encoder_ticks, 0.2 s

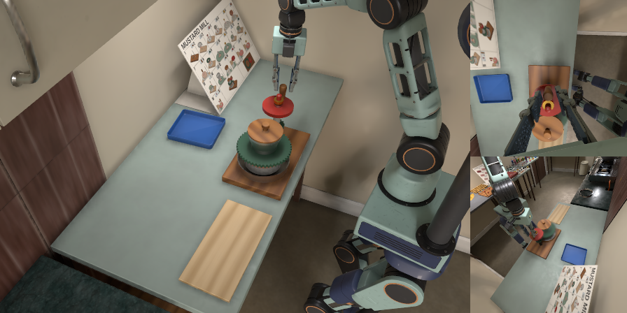R joints -5 20 -29 100 12 62 37, 479 -148 244, 1 1 -100, -91 -42 -1, 34. Torso joints 373. Base. Camera 12 888 1070, 37 -59 -72, -85 -53 0
1994,2280,1718,3183,2183,2757,2465,34,373,0,0,2048

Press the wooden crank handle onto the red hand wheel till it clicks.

1996,2285,1720,3189,2186,2747,2462,34,373,0,0,2048
